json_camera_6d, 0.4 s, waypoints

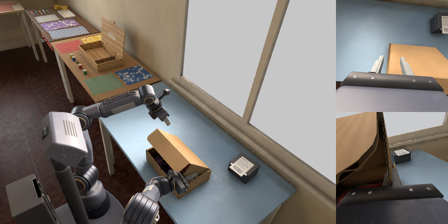R 126 300 1164, 84 -19 50, 50 63 -59, 3. L -16 42 1234, 34 53 77, 58 53 -62, 47. Base. Camera 1070, 3 -78 -63
{"right": {"position": [0.126, 0.300, 1.164], "rotation": [0.200, -0.750, -0.630, 0.498, 0.632, -0.594], "gripper": 0.003}, "left": {"position": [-0.016, 0.042, 1.234], "rotation": [0.739, -0.662, 0.125, 0.579, 0.529, -0.620], "gripper": 0.047}, "base": [0.000, 0.000, 0.000]}

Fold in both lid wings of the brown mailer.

{"right": {"position": [0.126, 0.300, 1.164], "rotation": [0.205, -0.746, -0.633, 0.497, 0.637, -0.589], "gripper": 0.004}, "left": {"position": [0.013, 0.059, 1.222], "rotation": [0.750, -0.643, 0.155, 0.580, 0.527, -0.622], "gripper": 0.080}, "base": [0.000, 0.000, 0.000]}
